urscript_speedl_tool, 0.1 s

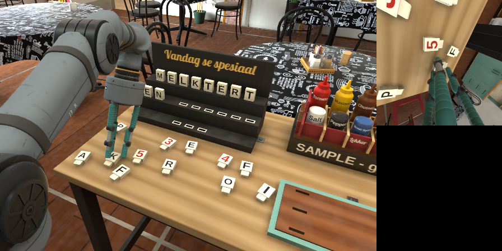R -199 483 553, -20 89 -42, 59 -23 -77, 36. Base. Camera 511, 0 58 81, 100 -1 0

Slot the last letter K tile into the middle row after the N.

speedl(in_tool([0.019, 0.019, -0.099, 0.36, 0.73, 0.01]), a=5)
rq_move(202)
set_base([0.000, 0.000, 0.00])
